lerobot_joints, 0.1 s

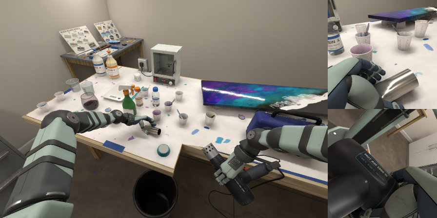R joints 131 12 15 101 -5 -50 -141, 446 -134 919, 22 2 -97, -81 57 -17, 59, tips 17 5 104, 19 83 106, 3 71 105, -12 67 104. L joints 101 41 20 64 -35 -30 -12, 607 256 886, -12 -70 -70, -99 17 0, 60, tips 13 -3 105, 18 -75 106, 3 -75 105, -10 -76 102. Torso joints 717. Base. Head 18 40. Camera 138 27 1469, 73 24 -65, 31 -95 0
{"right_j1.pos": 131.4, "right_j2.pos": 11.9, "right_j3.pos": 14.6, "right_j4.pos": 100.6, "right_j5.pos": -5.3, "right_j6.pos": -49.6, "right_j7.pos": -141.0, "right_grip.pos": 73, "right_thumb_x.pos": 16.8, "right_thumb_y.pos": 5.4, "right_thumb_z.pos": 104.2, "right_index_x.pos": 18.7, "right_index_y.pos": 83.0, "right_index_z.pos": 106.2, "right_middle_x.pos": 2.7, "right_middle_y.pos": 71.2, "right_middle_z.pos": 104.7, "right_ring_x.pos": -11.9, "right_ring_y.pos": 67.3, "right_ring_z.pos": 103.7, "left_j1.pos": 100.9, "left_j2.pos": 40.5, "left_j3.pos": 19.7, "left_j4.pos": 63.8, "left_j5.pos": -34.7, "left_j6.pos": -30.4, "left_j7.pos": -11.6, "left_grip.pos": 74, "left_thumb_x.pos": 12.7, "left_thumb_y.pos": -2.9, "left_thumb_z.pos": 104.9, "left_index_x.pos": 17.8, "left_index_y.pos": -75.4, "left_index_z.pos": 105.6, "left_middle_x.pos": 3.1, "left_middle_y.pos": -75.2, "left_middle_z.pos": 105.4, "left_ring_x.pos": -10.3, "left_ring_y.pos": -76.5, "left_ring_z.pos": 102.0, "t1.pos": 717.2, "forward.pos": 0.0, "left.pos": 0.0, "turn_left.pos": 0.0, "pan.pos": 17.9, "tilt.pos": 40.0}

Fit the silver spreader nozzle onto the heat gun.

{"right_j1.pos": 132.0, "right_j2.pos": 11.5, "right_j3.pos": 14.6, "right_j4.pos": 100.9, "right_j5.pos": -5.0, "right_j6.pos": -49.4, "right_j7.pos": -140.8, "right_grip.pos": 55, "right_thumb_x.pos": 16.9, "right_thumb_y.pos": 56.0, "right_thumb_z.pos": 86.7, "right_index_x.pos": 16.4, "right_index_y.pos": 58.0, "right_index_z.pos": 108.1, "right_middle_x.pos": 4.0, "right_middle_y.pos": 58.6, "right_middle_z.pos": 102.2, "right_ring_x.pos": -10.7, "right_ring_y.pos": 59.8, "right_ring_z.pos": 102.8, "left_j1.pos": 100.5, "left_j2.pos": 40.2, "left_j3.pos": 19.6, "left_j4.pos": 64.6, "left_j5.pos": -34.7, "left_j6.pos": -29.2, "left_j7.pos": -12.0, "left_grip.pos": 75, "left_thumb_x.pos": 12.8, "left_thumb_y.pos": -2.6, "left_thumb_z.pos": 104.9, "left_index_x.pos": 17.7, "left_index_y.pos": -75.5, "left_index_z.pos": 105.6, "left_middle_x.pos": 3.6, "left_middle_y.pos": -75.6, "left_middle_z.pos": 105.4, "left_ring_x.pos": -10.1, "left_ring_y.pos": -76.8, "left_ring_z.pos": 102.0, "t1.pos": 717.5, "forward.pos": -0.1, "left.pos": 0.0, "turn_left.pos": 0.0, "pan.pos": 17.9, "tilt.pos": 40.0}
